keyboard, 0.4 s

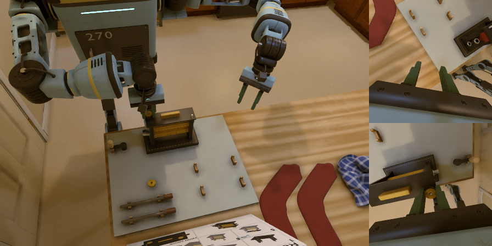R -96 707 560, 0 100 0, -98 1 -21, 24. L 260 692 612, -22 91 -36, -86 -1 52, 44. Base. Camera 872, 4 80 60, 100 -4 0

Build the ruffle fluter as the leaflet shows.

R> z11
